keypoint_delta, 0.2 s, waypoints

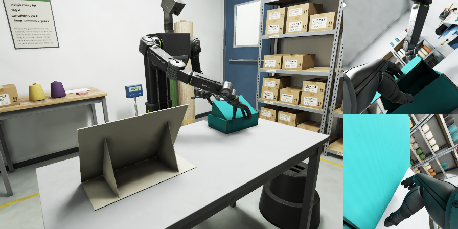R 365 404 1176, 7 98 -18, 87 3 50, 81, tips 13 -11 103, 18 88 105, 3 90 105, -11 90 102, -24 88 86. L 261 347 1379, 37 62 -69, -30 79 54, 53, tips 13 -6 105, 18 -72 105, 4 -72 106, -11 -72 102, -23 -72 93. Base. Camera 1281, -2 29 96, 100 5 0

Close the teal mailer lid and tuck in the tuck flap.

R500510501500499498500499498t501499500i500501500m500500500r500499500l500499501 L500500499501497498498504503t500500500i500499500m500501500r500500500l500496499 B500500500
